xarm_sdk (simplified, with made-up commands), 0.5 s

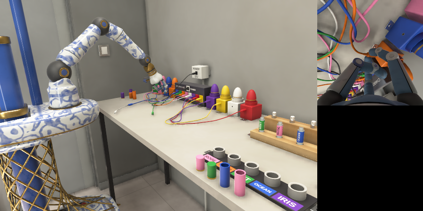R 687 77 51, 48 -1 -88, 88 -1 48, 17, tips 0 29 102, 11 -1 144, -10 -1 143. Base. Camera -72 -1207 360, 47 84 -26, 86 -50 -7
arm.set_servo_cartesian([687.4, 76.9, 50.6, 151.3, 0.3, 89.1])
arm.set_gripper_position(101)
arm.move_thumb(0.0, 28.5, 102.0)
arm.move_index(10.7, -1.0, 143.9)
arm.move_middle(-10.1, -1.1, 143.4)
base.move(0.0, 0.0, 0.0)

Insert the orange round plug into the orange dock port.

arm.set_servo_cartesian([704.6, 77.4, 50.8, 151.4, 0.3, 89.4])
arm.set_gripper_position(118)
arm.move_thumb(0.0, 28.6, 102.6)
arm.move_index(-11.6, -3.8, 130.6)
arm.move_middle(12.8, -4.1, 129.5)
base.move(-0.1, 0.0, 0.0)
